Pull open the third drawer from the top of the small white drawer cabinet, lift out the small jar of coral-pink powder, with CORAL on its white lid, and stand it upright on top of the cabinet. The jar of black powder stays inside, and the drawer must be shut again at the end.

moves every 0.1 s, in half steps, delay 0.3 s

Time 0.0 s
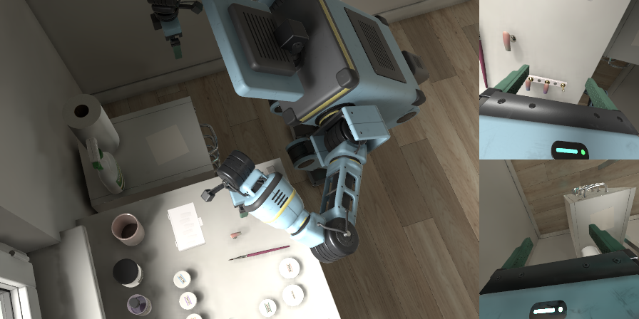C569 R449817464501600500531500405110e464799530 L496841351500600499469501595110e556816314

hold
R504508499500502500500
R509518496499506503493
R520540490497516503500
R530562484496524506494
R539580479494530507500
R545590477492534507495
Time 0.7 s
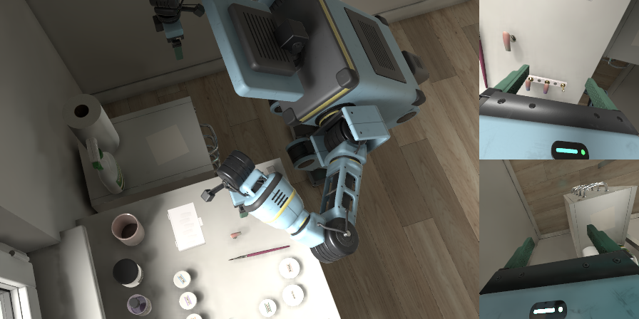C569 R452822462499600499525500403103e463800532 L497841351500600499469501595110e556816314

R547594478492536507500e485538506
R547592478492536507494
R547592478492536507500e482540486
R545592479494536507495e478546476
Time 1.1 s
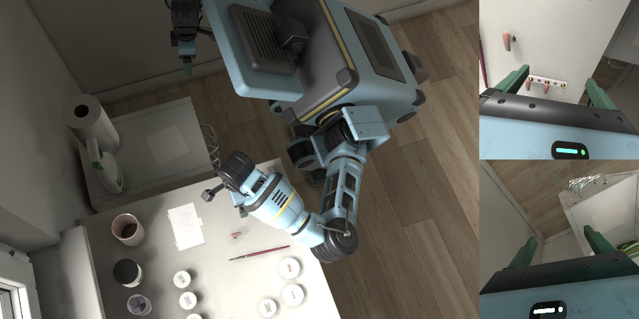C569 R461841458493600496500496400092e461807535 L497841351500600499469501595110e556815314

R545592477492536507500e480538471
R545594479491536505494e484528468
R545592479489536506500
R543592479489536506496
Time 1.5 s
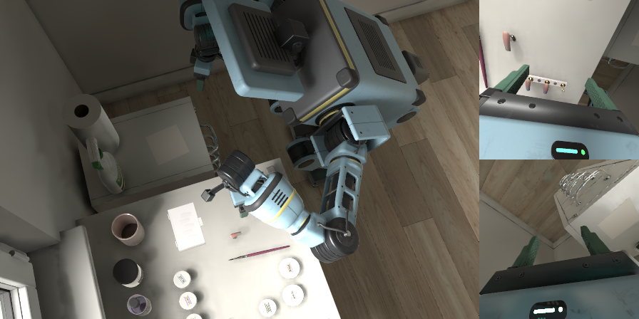C569 R470859453486599495476491403081e458814532 L497841351500600499469501595110e556815314

R543590479489536506500
R544590481489536506495
R540590481487536505500e493550436
R538590481487536505496
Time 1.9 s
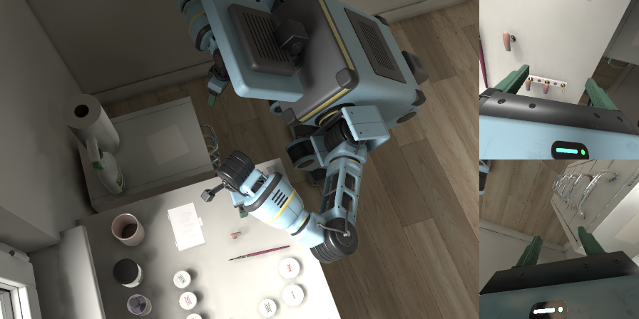C569 R480882448477597493449482416071e453823519 L497841351500600499469501595110e556816314

R538588481488536507500
R535588480486534508497
R526586479483532513500
R519584478482530515497e520574439
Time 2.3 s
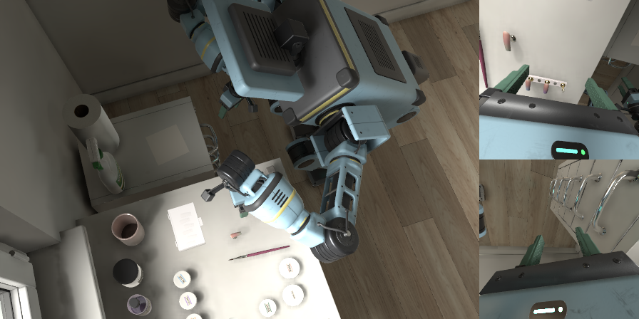C569 R489902444470595491430472435062e452837504 L497841351500600499469501595110e556815314

R512578474482526520500e525568441
R501572474481522524500e530566448
R492566473480516527500e531556452
R484558474482512530496e532532443
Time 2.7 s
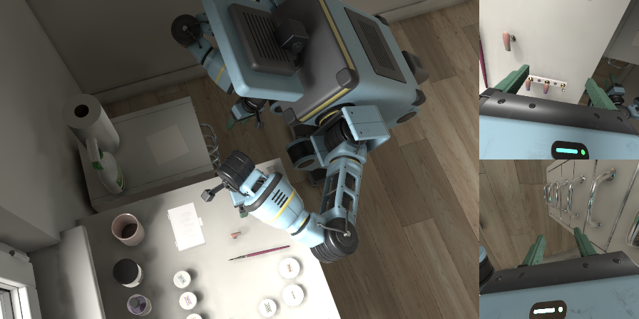C569 R493921439456589487422455456056e457853490 L497841351500600499469501595110e556816314

R477550474484510532500e533520440
R475544473484508532500e535528451
R474542476484506532500
R477540479485506529500
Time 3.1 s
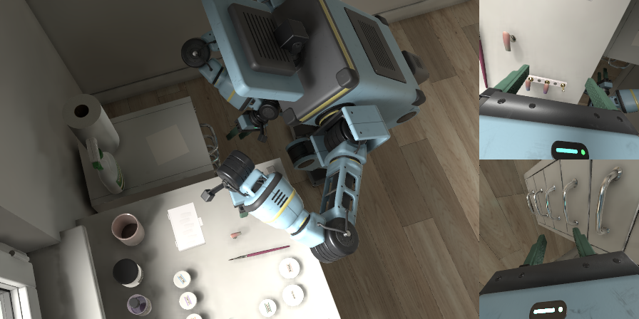C569 R490934433435574482431433472052e464862478 L497841351500600499469501595110e556815314

R483530483490504523500
R489518489493502515500
R493510494497502508500
hold
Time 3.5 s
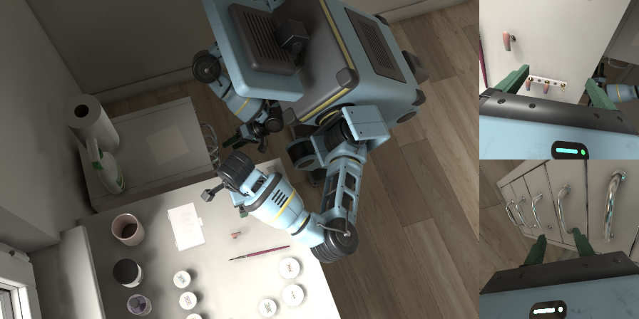C569 R485942429421558478445418482052e470869472 L497841351500600499469501595110e556815314

R500500500
hold
R500500500500500500497
R496502500
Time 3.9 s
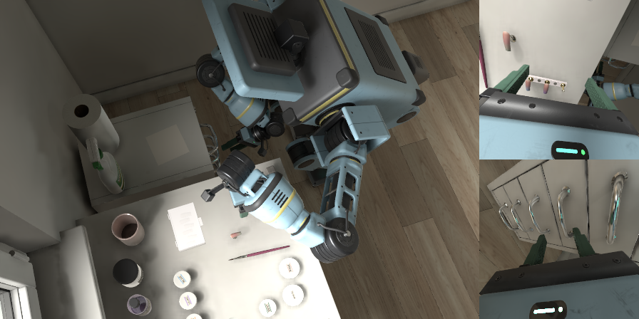C569 R484944427418553478450415484052e472872470 L497841351500600499469501595110e556815314

R489506498
R475512497
R461518493500502500496
R454520492
R454522492
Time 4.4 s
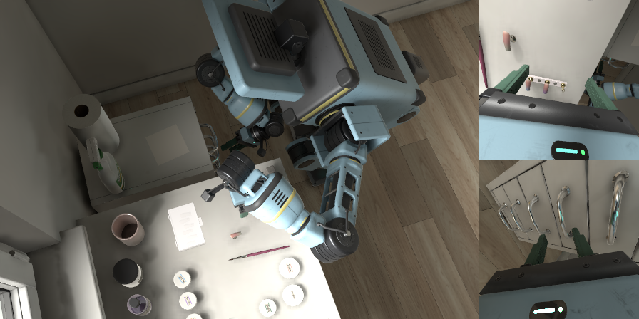C569 R483944427418553478450415484049e472872471 L497841351500600499469501595110e556815314

R461518493
R474512495
R486506497
hold
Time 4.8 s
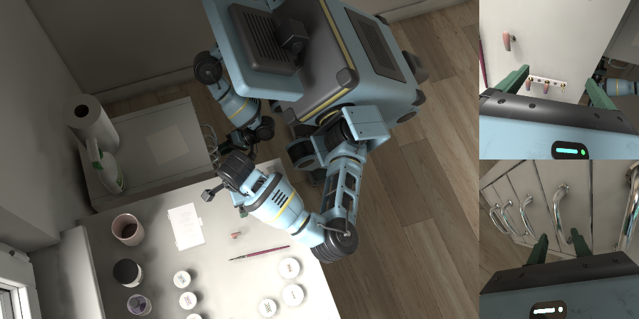C569 R472949425418553479450415485045e470871474 L497841351500600499469501595110e556815314

hold
R500500500500500500460
R500500500500500500460
R500500500500500500460
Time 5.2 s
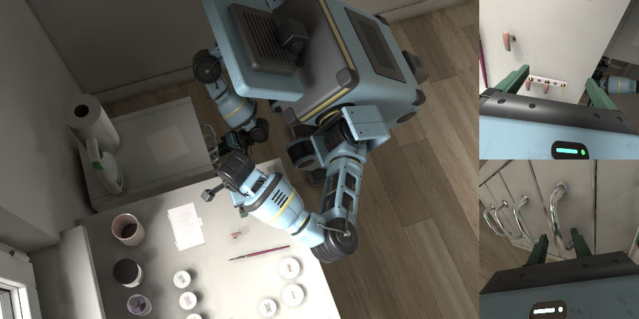C569 R470950425418553479450415485045e470871474 L497841351500600499469501595110e556815314

R501500502500500500470
hold
R503504501
hold
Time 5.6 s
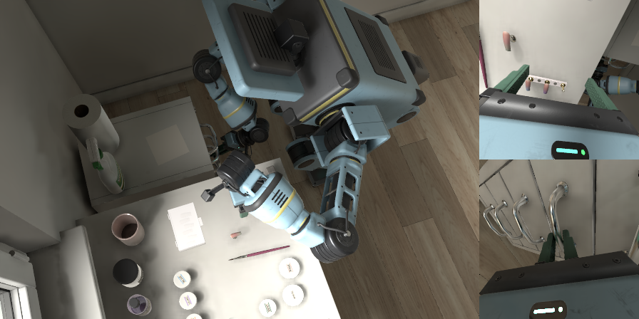C569 R469950425418552479450415485012e470871474 L497841351500600499469501595110e556815314

hold
R510504503499502496500
R519504506500502494500
R537504512500502489500
R558506519502502482500
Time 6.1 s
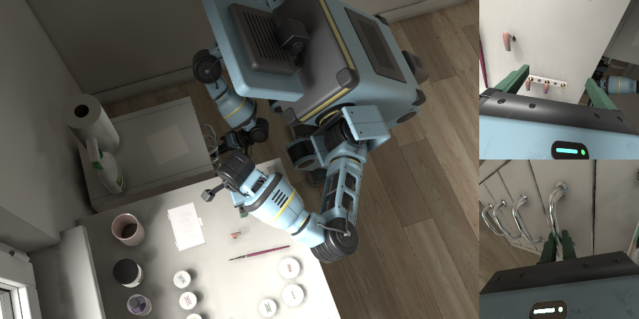C569 R469950425417552479451415483012e470871474 L497841351500600499469501595110e556815314

R580506525505502473500
R585508526506502466500
R579508522505502462500e492502514
R579508522506500459500
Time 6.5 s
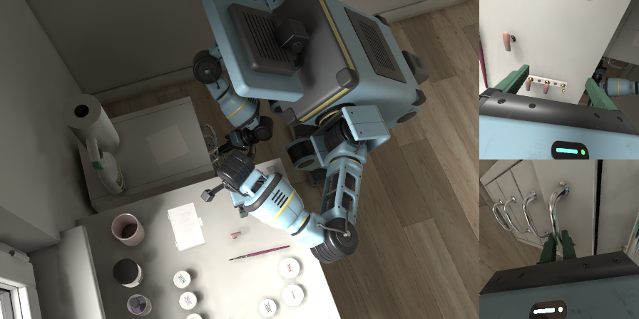C569 R479950428423561482443421480012e470872474 L497841351500600499469501595110e556815314

R578510520506500459500
R578510520506502459500
R578510520507502457500
R578508520507502457500
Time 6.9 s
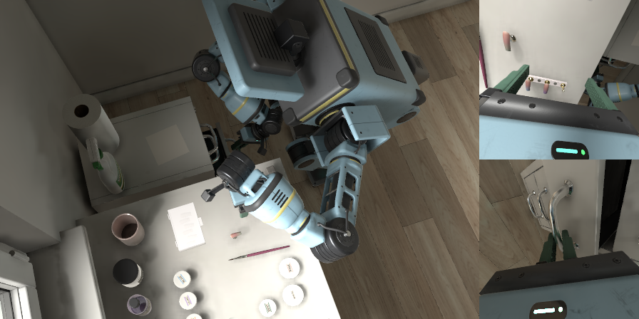C569 R495951433440579487425439475013e469873476 L497841351500600499469501595110e556815314

R578508520506502459500
R578506520507504461500
R580504519506504459500e502518516
R579504517506504459500
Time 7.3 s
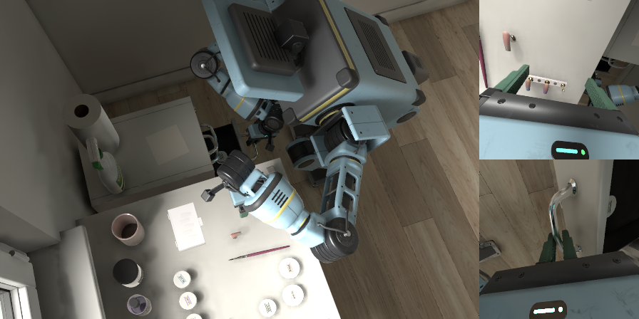C569 R510952438464593495412464471014e469875480 L497841351500600499469501595110e556816314

R575502517506504464500
R567500513504506466500
R550500509503506473500
R533498502500504483500
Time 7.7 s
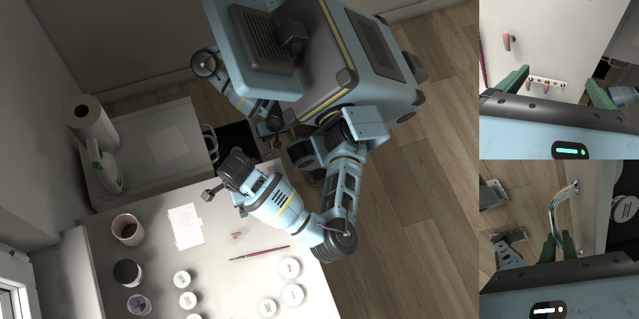C569 R524952442486599501406487469014e469878482 L496841351500600499469501595110e556816314

R520498497498504490500
hold
R506498493
hold
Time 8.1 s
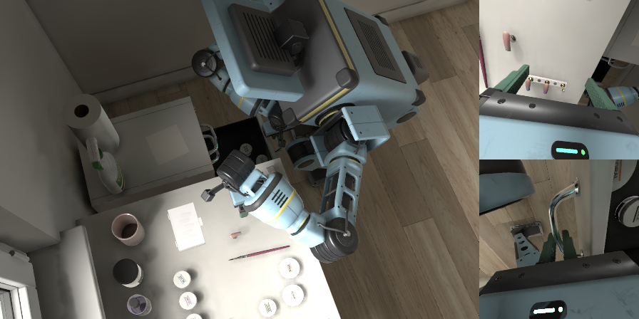C569 R532952445500600506405501469014e470881484 L496841351500600499469501595110e556816314

R506498493497506497517
hold
hold
hold
R500498500499500498500
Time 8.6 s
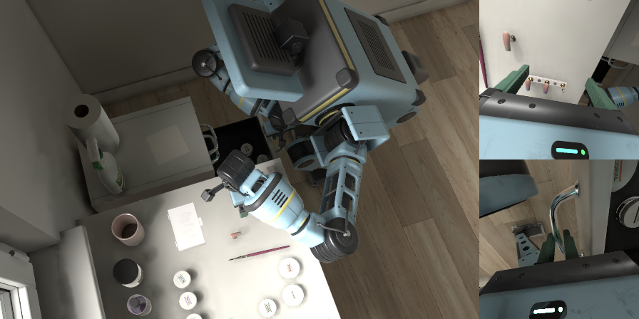C569 R533952444501600505405502470031e470882484 L497841351500600499469501595110e556816314

R500486500499498498500
R499468498500496500500
R497440497502492499500
R496418495501486497500e480450482
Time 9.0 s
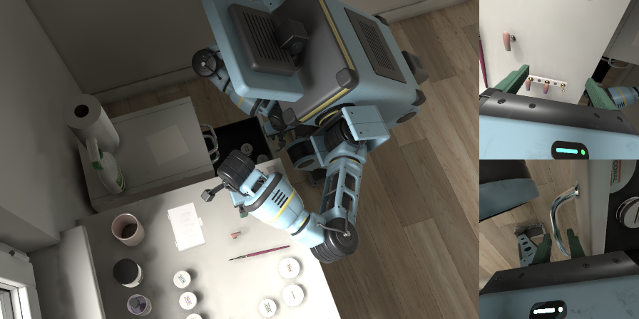C569 R533952444502600504404503471031e470882485 L497841351500600499469501595110e556816314

R491412493501480497500
R484420487501474497500
R475452479503468497500
R464484473503466497503
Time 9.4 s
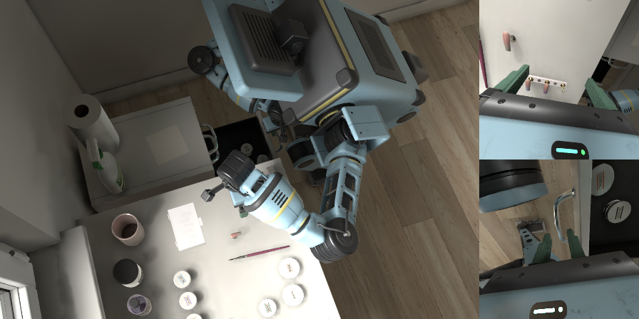C569 R533937443502600505407504463031e467875483 L497841351500600499469501595110e556816314

R458502469500464496500
R458510469496464495505
R458512469494464496500
R460512468492464495507
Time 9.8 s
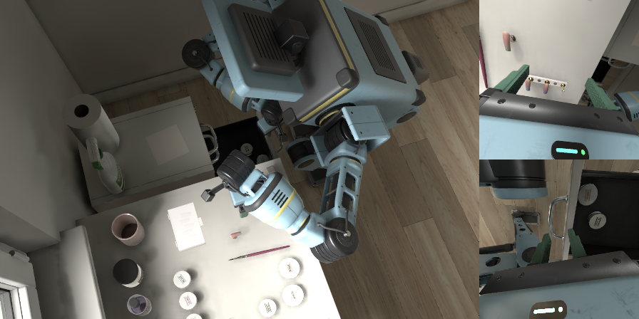C569 R526928438504600507419507442034e463865481 L497841351500600499469501595110e556816314

R459510466487466494500
R460510468485466495506
R463510469487468494500
R466510472487472494500
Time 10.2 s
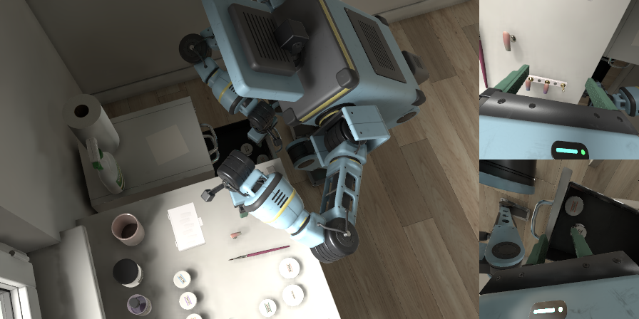C569 R516931431508600502441506420046e460861485 L497841351500600499469501595110e556816314

R474506478490478495500
R484504487495486498500
R493502494497494499500
R499502498498498501503
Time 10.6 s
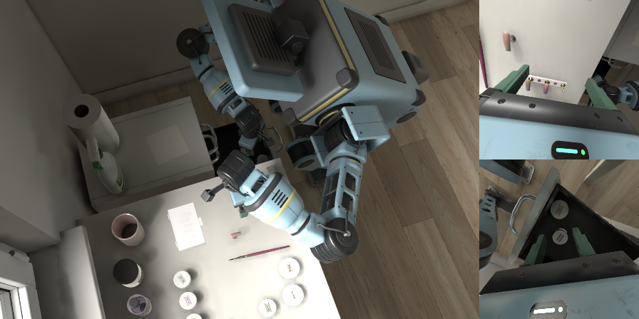C569 R509933425512599495459501409052e459860488 L497841351500600499469501595110e556816314

hold
hold
hold
hold
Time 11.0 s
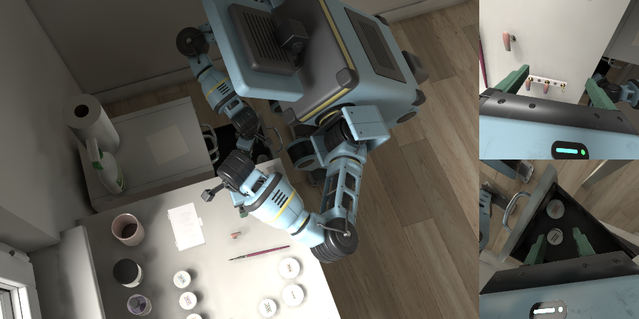C569 R508933424513599494462499408052e459860489 L497841351500600499469501595110e556816314

hold
hold
hold
R504508499499494496500
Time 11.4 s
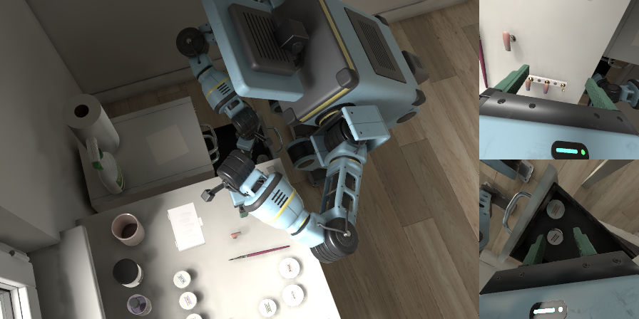C569 R508933424512599494462500408055e459860489 L497841351500600499469501595110e556816314

R511522494500488494500
R518542491499484492500
R525554488496480491500
R521548492498486494500
R513532495
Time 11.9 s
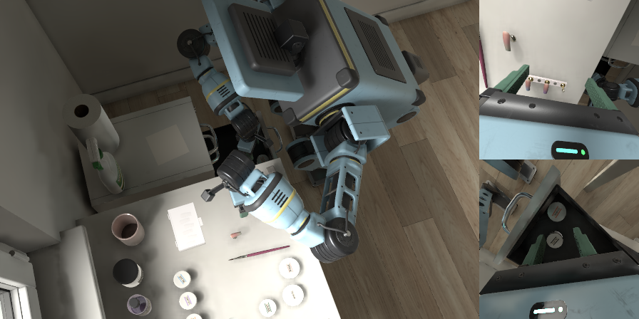C569 R511938422517598495469501405055e460864488 L497841351500600499469501595110e556816314

R508514499
R503504501
hold
hold
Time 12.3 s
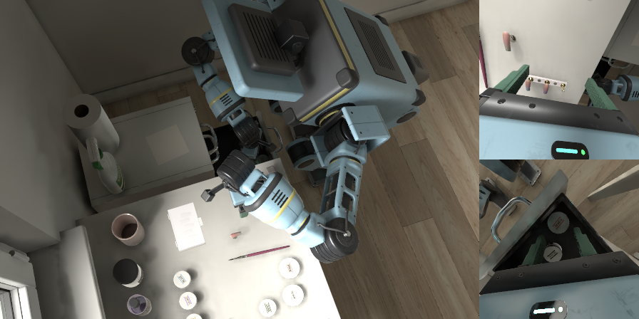C569 R514946421520598495475500403055e463868486 L497841351500600499469501595110e556816314

R504510499
R507522497
R511530496
R516534496
R512530498e510514492
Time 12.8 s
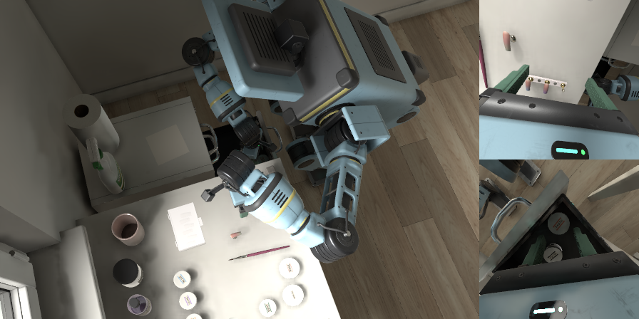C569 R514947421520598495475500403055e463869486 L497841351500600499469501595110e556816314

R508522499e506508493
R504510499
hold
hold
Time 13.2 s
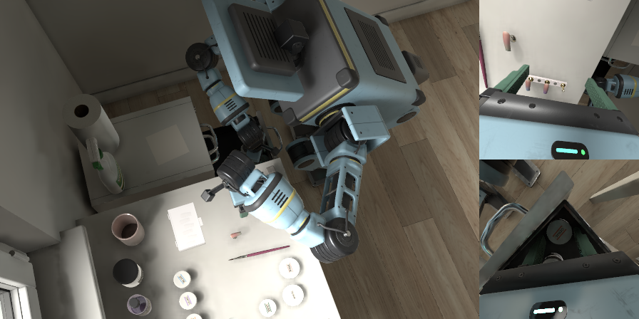C569 R517954421520598495475500403055e466873484 L497841351500600499469501595110e556816314

R500500500499500498460
R500500500499500498460
R500500500500500500460
R500500500500500500490
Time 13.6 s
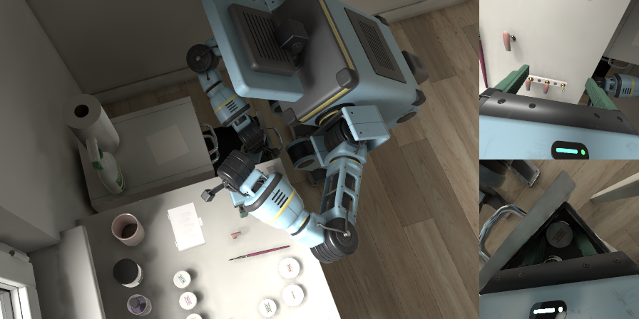C569 R517955420520598495475500403054e466874483 L497841351500600499469501595110e556816314

R500500500500500500490
R500500500500500500490
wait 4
R496488501
R490474502
R481452505
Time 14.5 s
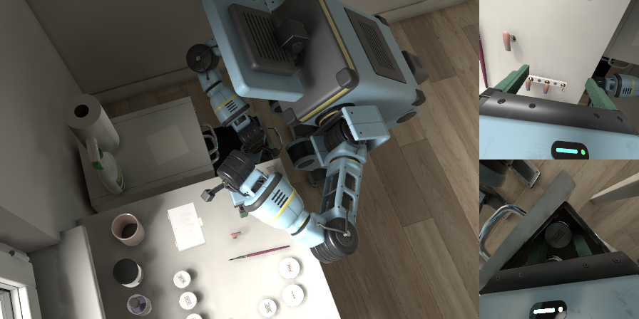C569 R517955420520598495475500403045e466874484 L497841351500600499469501595110e556816314

R472434506
R469420503500504500500
R470410499500508500500
R469402492500514500500e478438510
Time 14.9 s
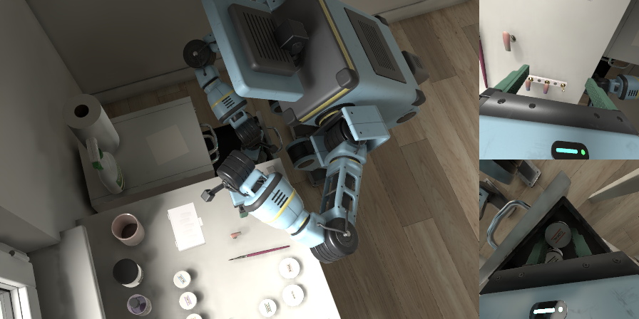C569 R514947421520598495475500403045e464870485 L497841351500600499469501595110e556816314

R469400486501520502500
R467400487501522502500
R463402493500520500500
R452402499500518500500
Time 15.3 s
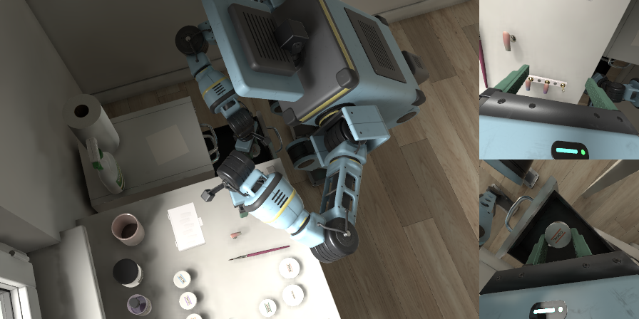C569 R507924420519598492465500406045e457855489 L497841351500600499469501595110e556815314

R448404505500518500500
R444410510500516500500
R441414514500516500500e491446540
R435418516502514499500e493448539
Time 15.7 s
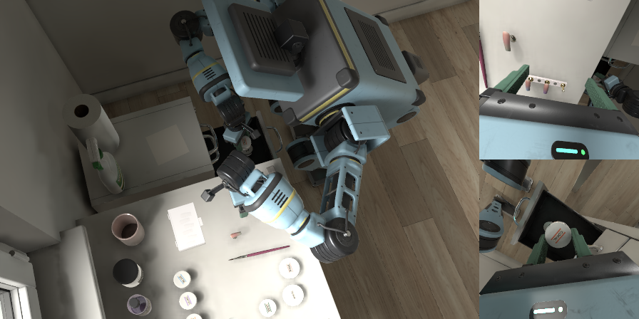C569 R497902420517598490452499412045e454843495 L497841351500600499469501595110e556816314

R431422520502514499500e495456544
R420434526500514500500
R413446529500514500500
R406464534500514500500
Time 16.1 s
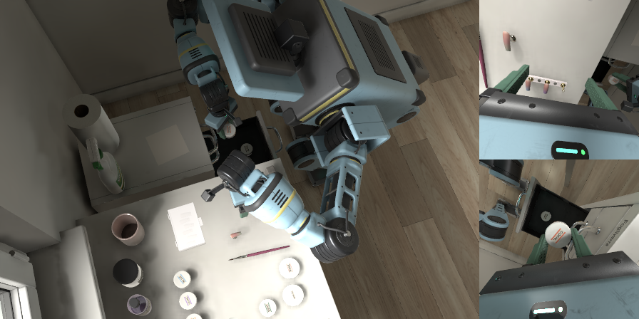C569 R483883423517598488442500418045e452833504 L497841351500600499469501595110e556816314

R401478538501514502500
R400488540501512502500
R403498537502512499500
R420514530502510499500
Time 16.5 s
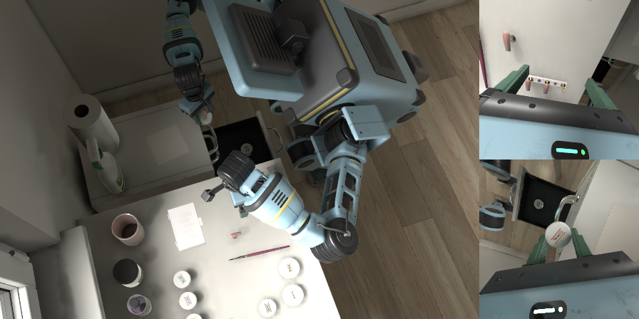C569 R466875430516598486435500424045e452830513 L497841351500600499469501595110e556815314

R442526522501506502500
R470530511
R491530504e500506504
R500522500
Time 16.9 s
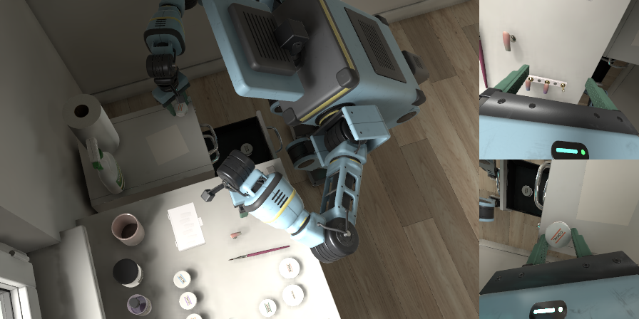C569 R446877437515598485429500430045e453832521 L497841351500600499469501595110e556815314

R502512499
R502512499
hold
hold
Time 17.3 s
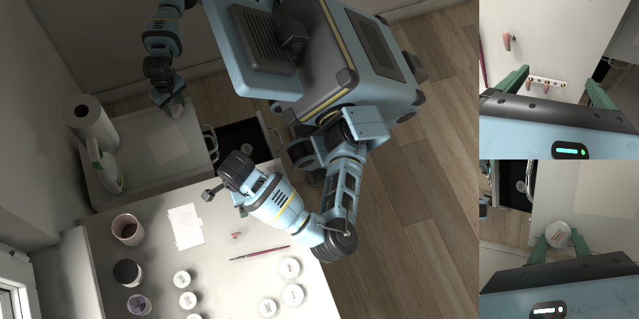C569 R444880438514598485429500430045e452833522 L497841351500600499469501595110e556816314

R502506499500500500512
R502502499500500500521
hold
R500496500
hold
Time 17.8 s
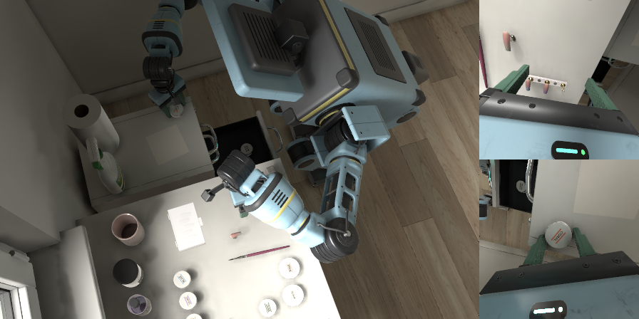C569 R445881438515598485429500430066e452833522 L496841351500600499469501595110e556816314

R500498500
R500488500500502500500
R503472501502506499500
R516456503504512499500
R537450501504514499500
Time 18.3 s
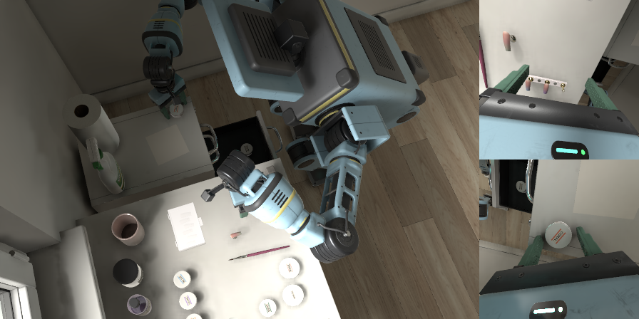C569 R445880438515598485429500430066e452833522 L497841351500600499469501595110e556816314

R568476504504514499500
R595508509504514499500
R605528512506514498500e501500508
R604536510505514496497e500502500
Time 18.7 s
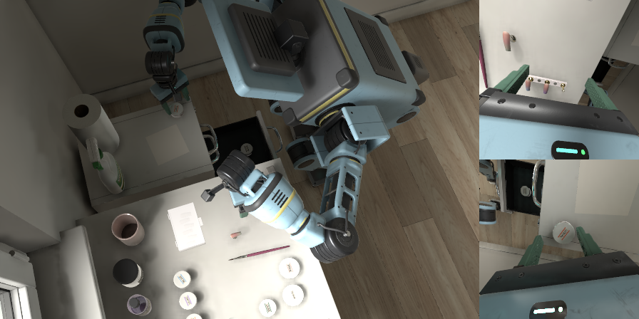C569 R450871438514598486423502437066e453828523 L497841351500600499469501595110e556816314

R602542509503512497500e499506492
R600550509504510499496e496512489
R596556511504510499500e496516478
R593562510506510498495
